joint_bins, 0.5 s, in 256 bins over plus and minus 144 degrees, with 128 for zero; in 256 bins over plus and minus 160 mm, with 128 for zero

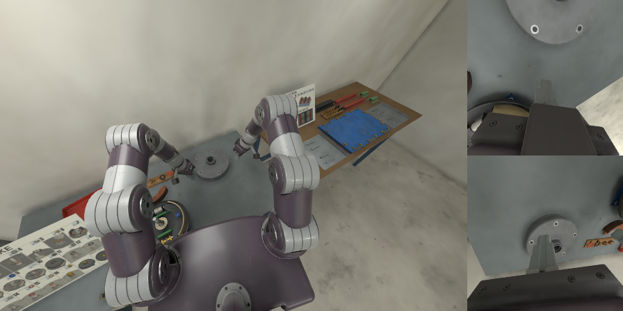R joints 6 38 22 90 38 33 -69, 493 -159 213, 7 32 -94, -52 82 24, 0. L joints -5 42 26 88 31 29 -50, 458 96 166, -5 -25 -97, -45 -86 25, 0. Torso joints 907. Base. Camera 15 -19 914, 57 -15 -81, -25 -97 0

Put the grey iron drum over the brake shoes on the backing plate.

121 139 126 115 142 123 139 1 126 136 126 114 143 126 131 0 128 128 128 128
